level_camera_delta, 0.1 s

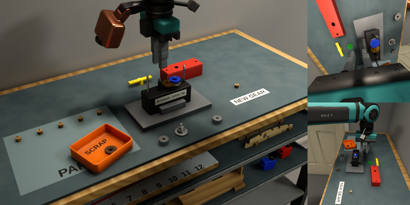R 6 398 770, 0 100 -1, 49 0 -87, 22. Camera 520, -1 56 83, 100 2 0

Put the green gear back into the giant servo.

R472540533500500500500
